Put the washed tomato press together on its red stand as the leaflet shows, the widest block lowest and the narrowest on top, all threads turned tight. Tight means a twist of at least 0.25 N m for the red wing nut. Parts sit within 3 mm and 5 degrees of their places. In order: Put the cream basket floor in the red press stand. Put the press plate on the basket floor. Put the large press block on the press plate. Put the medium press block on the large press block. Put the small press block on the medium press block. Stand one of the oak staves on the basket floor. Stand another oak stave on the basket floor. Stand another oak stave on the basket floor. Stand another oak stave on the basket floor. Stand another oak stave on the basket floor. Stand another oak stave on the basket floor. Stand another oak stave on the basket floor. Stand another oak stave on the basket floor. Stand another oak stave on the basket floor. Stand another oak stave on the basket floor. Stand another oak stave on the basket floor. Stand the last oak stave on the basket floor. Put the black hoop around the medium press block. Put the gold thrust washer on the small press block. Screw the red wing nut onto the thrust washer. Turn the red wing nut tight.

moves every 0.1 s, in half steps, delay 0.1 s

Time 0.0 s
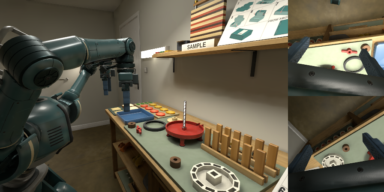C511 R481536391501600500491500600110e443496327 L449533449500600500491500600110e407501507

hold
R500496500 L500496500
R500488500e500488500 L500488500e500488500
R500476500e500474500 L500476500e500474500
R500466500e500462500 L500466500e500464500
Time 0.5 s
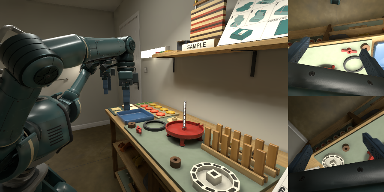C511 R481534391501600500491500600110e443495327 L449531449500600500491500600110e407500507

R500456500e500460500 L500456500e500460500
R500446500e500458504 L500448500e500456498
R500452500e500458502 L500452500e500456498
R500456500e500458500 L500456500e500458500
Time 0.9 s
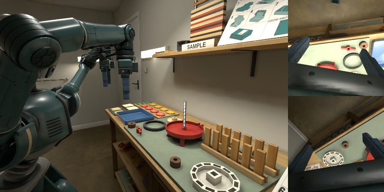C511 R481524391501600500491500600110e443486327 L449521449500600500491500600110e407491507

R500458500e500458500 L500458500e500458500
R500460500e500458500 L500460500e500460500
R500462500e500458500 L500460500e500460500
R500460500e500458500 L500460500e500460500
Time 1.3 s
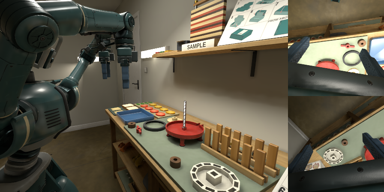C511 R481515391501600500491500600110e443477327 L449512449500600500491500600110e407482507

R500460500e500460500 L500462500e500460500
R500460500e500460500 L500462500e500460500
R500460500e500460500 L500460500e500460500
R500460500e500460500 L500460500e500460500
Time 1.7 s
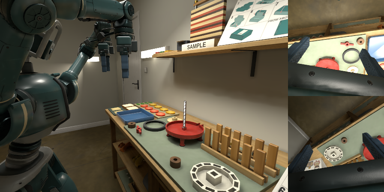C511 R481507391501600500491500600110e443468327 L449503449500600500491500600110e407473507

R500460500e500460500 L500460500e500460500
R500460500e500460500 L500460500e500460500
R500462500e500460500 L500460500e500460500
R500462500e500460500 L500460500e500460500
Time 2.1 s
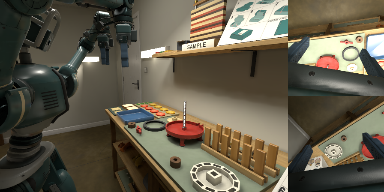C511 R481498391501600500491500600110e443460327 L449494450500600500491500600110e407465507

R500466500e502462498 L500466500e500462502
R500474500e502464496 L500476500e500464504
R500486500e502478496 L500488500e500480504
hold
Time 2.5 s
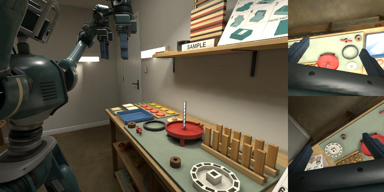C511 R481491391501600500491500600110e443451327 L449488449500600500491500600110e407456507

hold
hold
hold
B500500501
R500500500 B503499506
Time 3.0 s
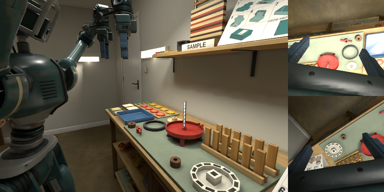C511 R481491391501600500491500600110e443451327 L449488449500600500491500600110e407456507

B507497516
B511494527
B516492537
B520491547
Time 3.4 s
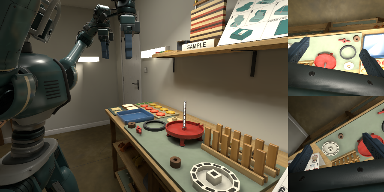C511 R485491395501600500485500599110e449451329 L449488452500600500485500599110e405456507

B524490556
B527489563
B529487569
B531486574
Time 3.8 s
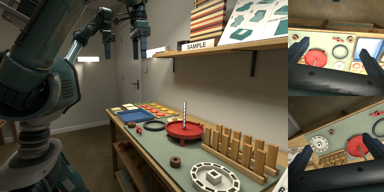C511 R495491411501600500468500595110e470451338 L450488460500600500468500595110e397456507

B533486578
B534486580
B534486580
B534486579
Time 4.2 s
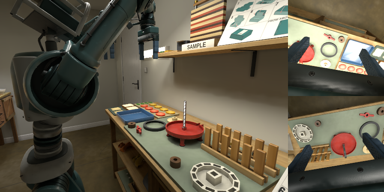C511 R504491433501600500447500585110e496451356 L448488471500600500447500585110e386456504

B533487576
B530488572
B528488566
B525489560
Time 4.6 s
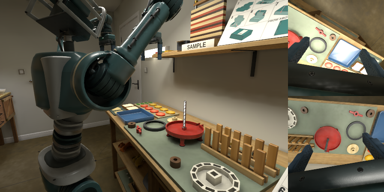C511 R507491457501600500429500571110e517451381 L444488481500600500429500571110e376456500

B522490552
B518492543
B514493533
B509495523
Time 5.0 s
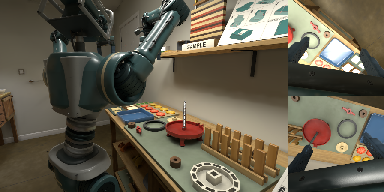C511 R506491472501600500420500560110e528451400 L440488487500600500420500560110e370456495

B505498512
hold
hold
hold
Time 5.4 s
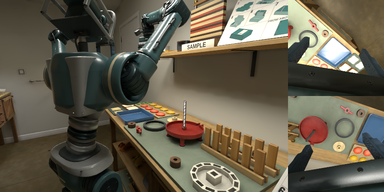C511 R505491476501600500418500557110e530451406 L439488488500600500418500557110e368456493

hold
hold
hold
hold
R504510492500500500460 L492510506
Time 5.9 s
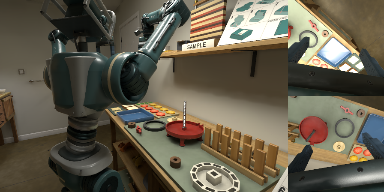C511 R505491476501600500418500557110e530451405 L439488488500600500418500557110e368456493

R511522480500500500460 L479522513
R522544463498502502460 L461540526
R530562445496504502460 L444558540
R539578432494506504460e553526440 L430576551e429574515
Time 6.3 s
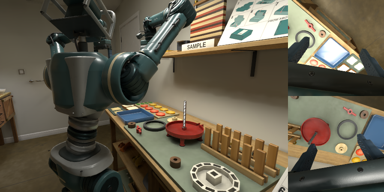C511 R509498470500600500418500558084e535452401 L433494493500600500418500557110e364460495

R541588422490510508460e553532434 L420588557e421590511
R541592418488514511464e553542436 L414592558e422602505
R541592418486516511500e553550438 L416590559e430614501
R541590418486516511500e549554438 L426580553e444608496
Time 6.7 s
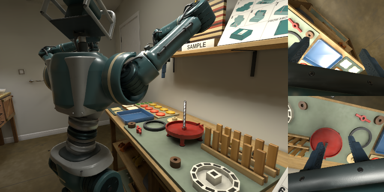C511 R518517453494600493424500564048e546459388 L416513505501600500418501557110e347479498

R541590418485518513500e549570436 L436568545
R541590418485518513500e549586434 L455548530
R543592418485516513500e543600432 L473528519
R543590418487516513500e531602425 L488512509
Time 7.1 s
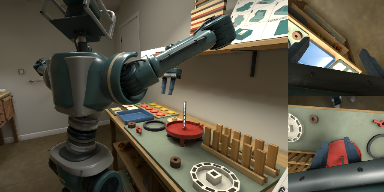C511 R526534438484598485432500573035e557475374 L405525513501600500418501557110e337499496

R541590420487518515500e517598423
R539590420487518515500e503590424
R541590420487516513500e493580426
R541588420489516514500e485572431
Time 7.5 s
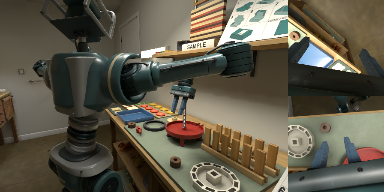C511 R536557418469593479443500582035e561496357 L403527514500600500418500557110e336501495

R541588420489516514500
R541590420491514514500
R541588424494512512500
R539582430496508508500
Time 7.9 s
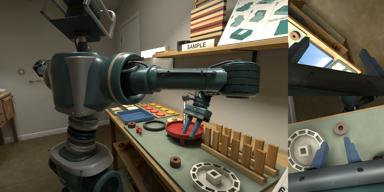C511 R546576401456587477453500588035e557509343 L403527514500600500418500557110e336500495

R535570439498504504500
R526548457498502500500
R515528475
R506514488
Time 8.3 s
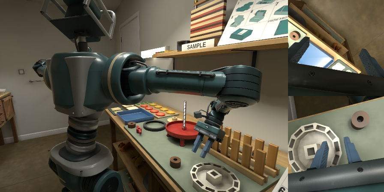C511 R552589390453585477456500590035e554512338 L403527514500600500418500557110e336500495

hold
hold
R500498502
hold
hold
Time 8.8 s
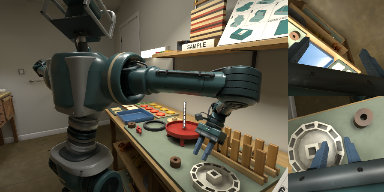C511 R553590389453585477456500590035e554512337 L403527514500600500418500557110e336500495

hold
R500500502
hold
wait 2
R502516500
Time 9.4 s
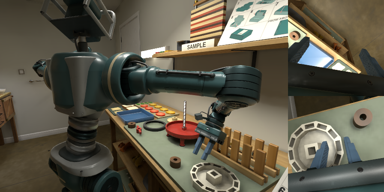C511 R553590389453585477456500590035e554512338 L403527514500600500418500557110e336500495

R504532502
R504548502
R502558502e515508527 Le500500502
R500548500
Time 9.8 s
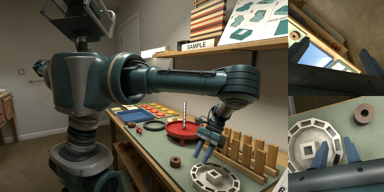C511 R553597389453585476455500590035e556511341 L403527514500600500418500557110e336500495

R500530500
R502514502
R500504500500500500465
hold
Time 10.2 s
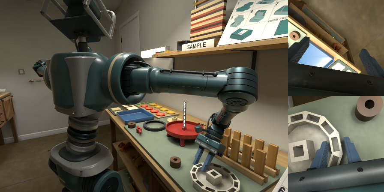C511 R553604390453585477455500590035e558513345 L403527514500600500418500557110e336501495

hold
R500500500
hold
R500496500
R500492500
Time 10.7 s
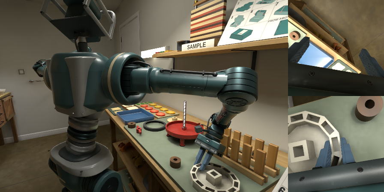C511 R553604390453585476455500590020e558513345 L403527514500600500418500557110e336501495

R500478502
R502462506500502500500
R505440522498508500500
R508424542498516500500
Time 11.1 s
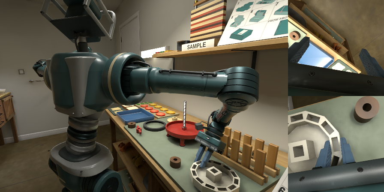C511 R554600390453585478456499590020e557513343 L403527514500600500418500557110e336501495

R513418567498530500500
R517416585498544500500
R520416595498556500500
R520416597500564500500
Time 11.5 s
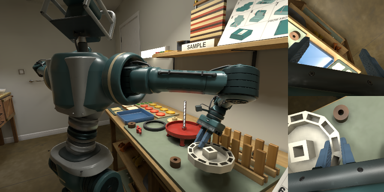C511 R556583403449585488477500597020e557511344 L403527514500600500418500557110e336501495

R520418597500566498500
R522418595500566498500
R524416597500566500500
R524418595498566502500e509478526
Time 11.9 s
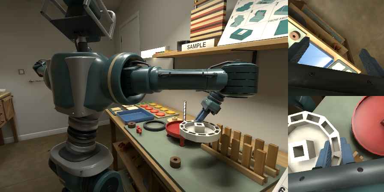C511 R560565424450585514525499597020e559509347 L403527514500600500418500557110e336501495

R526420597498566500500e511474530
R528420599498566500500e511474534
R528428601500564500500e512474545
R530436603500560500500e512468555
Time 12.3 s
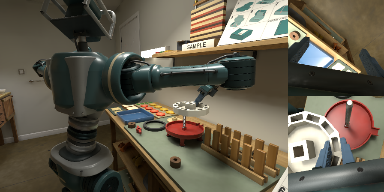C511 R566547445462585536568499573020e561504354 L403527514500600500418500557110e336500495

R528454599500548502500e511466567
R524476591500532502500
R517502567498518500500
R512522541498508500500
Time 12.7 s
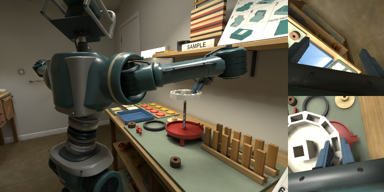C511 R571537467477584548589499545020e564497367 L403527514500600500418500557110e336500495

R507530516
R502526504
hold
R498502498500500502500
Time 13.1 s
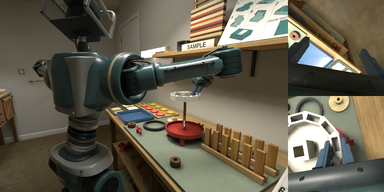C511 R573542472479585549591499541020e564498373 L403527514500600500418500557110e336500495

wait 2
L500500500
hold
R500500498
hold
R500498498500500502500
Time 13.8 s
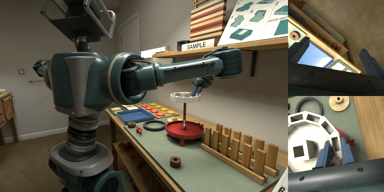C511 R573543472479585549591499541020e564498373 L403527514500600500418500557110e336500495

hold
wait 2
R498506500
R498516500
R500520498
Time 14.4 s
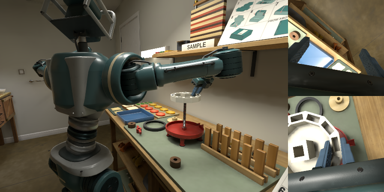C511 R573543472479585549591499541020e564498372 L403527514500600500418500557110e336500495

R500522498
R498534498500500502500
R498552500
R500568500
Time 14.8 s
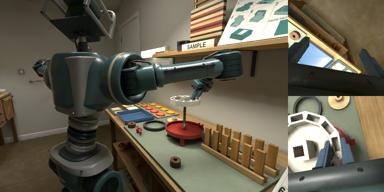C511 R573549472478585549591499541020e565500372 L403527514500600500418500557110e336500495

R500578500
R498582498500500504500e502522508
R498580498
R500580498
